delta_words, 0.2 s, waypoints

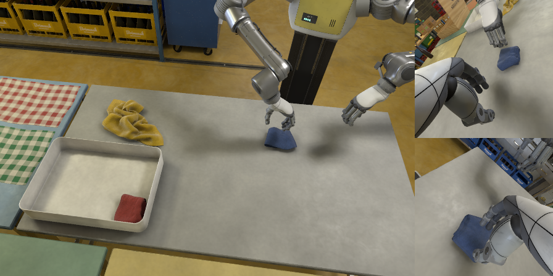R 286 956 836, -14 99 -1, 98 13 -11, 50, tips 13 18 134, 25 84 135, 7 84 135, -11 84 131. L 569 890 811, 0 100 1, 90 0 44, 44, tips 14 -21 134, 25 -81 135, 7 -81 135, -11 -82 131. Base. Camera 1065, 1 79 62, 100 -1 0

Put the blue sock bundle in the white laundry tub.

R left 15 up 2 away 1 cw 2 tipright 7t500499500i500500500m500500500r500499500 L right 0 tipaway 0 open 1t499501499i500500500m500500500 B500500500
